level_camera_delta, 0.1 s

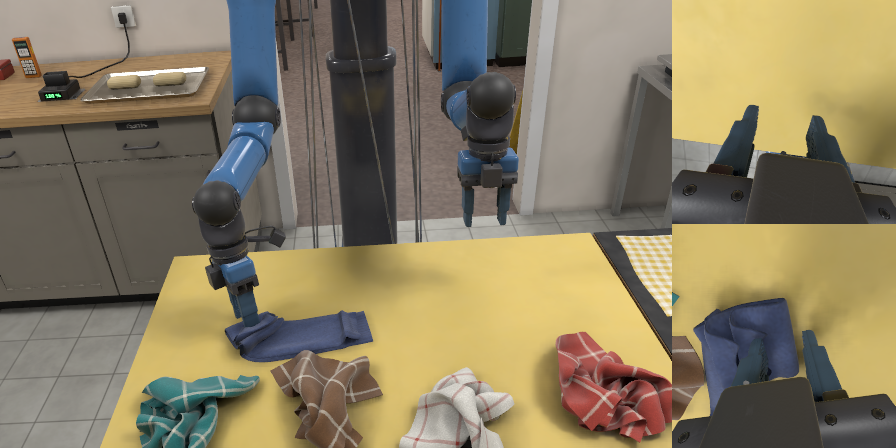R -215 719 833, 9 98 -15, -50 17 85, 37. L 226 596 922, 0 100 -8, -100 0 1, 50. Base. Camera 1547, -4 54 84, 100 7 0

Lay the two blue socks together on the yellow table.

R500508500500500500500 B500500500
